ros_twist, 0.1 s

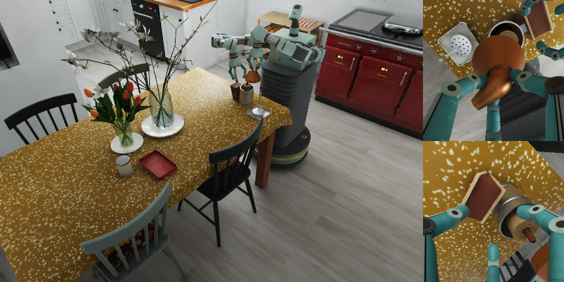R 449 -169 168, 1 28 -96, 4 96 28, 73, tips 0 -46 147, 38 22 147, -38 22 147. L 444 -37 282, 0 0 -100, -10 -100 0, 22, tips 0 33 145, 11 -7 146, -9 -6 145. Base. Camera 2003 953 1205, -57 -51 -65, -65 76 -2

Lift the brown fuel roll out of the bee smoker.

right_twist: {linear: {x: 0.002, y: 0.057, z: 0.070}, angular: {x: -0.23, y: 0.00, z: 0.31}}
right_gripper: {position: 0.083}
right_thumb: {thumb_x: 0.000, thumb_y: 0.000, thumb_z: 0.000}
right_index: {index_x: 0.000, index_y: 0.000, index_z: 0.000}
right_middle: {middle_x: 0.000, middle_y: 0.000, middle_z: 0.000}
left_twist: {linear: {x: -0.064, y: 0.219, z: 0.001}, angular: {x: 0.00, y: 0.00, z: 0.00}}
left_gripper: {position: 0.021}
left_thumb: {thumb_x: 0.000, thumb_y: 0.000, thumb_z: 0.000}
left_index: {index_x: 0.000, index_y: 0.000, index_z: 0.000}
left_middle: {middle_x: 0.000, middle_y: 0.000, middle_z: 0.000}
cmd_vel: {linear: {x: 0.000, y: 0.000}, angular: {z: 0.00}}
